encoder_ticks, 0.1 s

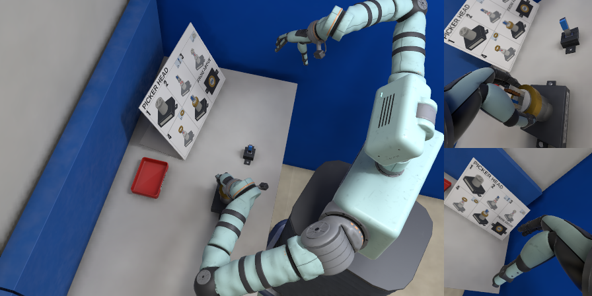R joints 82 90 -47 132 115 -101 96, 404 -246 423, 0 0 -100, 100 0 0, 81, tips 13 -10 103, 18 89 104, 3 90 105. L joints 46 53 -69 126 45 -81 90, 386 113 99, -1 -1 -100, -93 36 0, 51, tips 12 -7 104, 18 -71 105, 4 -71 105. Torso joints 305. Base. Camera 117 615 1397, 25 -42 -87, -83 -56 3
2977,3068,1513,3547,3355,897,3140,81,13,-10,103,18,89,104,3,90,105,2567,2649,1258,3482,2565,1131,3074,51,12,-7,104,18,-71,105,4,-71,105,305,0,0,2048

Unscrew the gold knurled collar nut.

2977,3067,1512,3546,3354,897,3139,81,13,-10,103,18,89,104,3,90,105,2503,2519,1321,3468,2620,754,3437,35,15,-39,97,17,-51,102,4,-61,103,305,0,0,2048
